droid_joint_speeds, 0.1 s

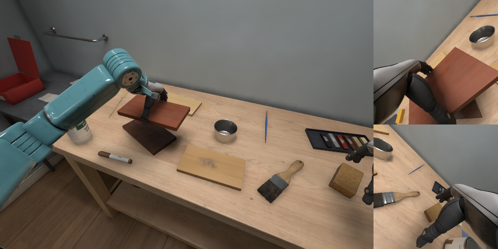R joints 51 49 -34 119 44 -93 44, 499 -260 165, 0 0 -100, 100 0 0, 96, tips 15 -12 123, 21 106 124, 4 106 125. L joints 53 48 -34 106 42 -89 32, 546 318 162, 0 8 -100, -100 -1 0, 96, tips 15 18 120, 22 -112 119, 4 -112 123. Torso joints 348. Base. Head 22 41. Camera 131 33 532, 70 28 -66, 37 -93 0

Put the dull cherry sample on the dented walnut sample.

[0.01, -0.01, -0.01, 0.01, -0.01, -0.01, 0.01, 0.00, 0.000, 0.000, 0.000, 0.000, 0.000, 0.000, 0.000, 0.000, 0.000, -0.01, 0.01, 0.01, 0.01, 0.01, 0.01, 0.00, 0.00, 0.000, 0.000, 0.000, 0.000, 0.000, 0.000, 0.000, 0.000, 0.000, 0.000, 0.005, -0.006, -0.01, 0.00, 0.00]
